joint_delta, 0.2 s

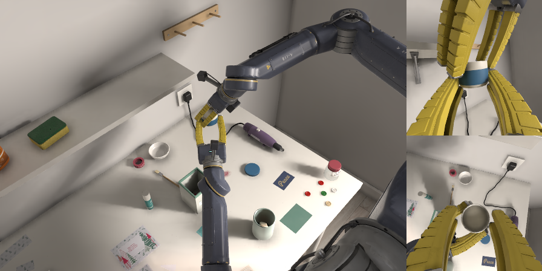R joints 95 17 -98 100 -143 85 -130, 674 26 319, 51 13 -85, 24 -97 0, 65. L joints 22 17 -36 98 -121 -5 -29, 680 19 282, 77 -55 33, -59 -81 0, 50. Camera 30 485 1068, 57 -38 -73, -61 -79 -6

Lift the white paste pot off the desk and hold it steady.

R500501500500500500500515 L500500500500500500500490
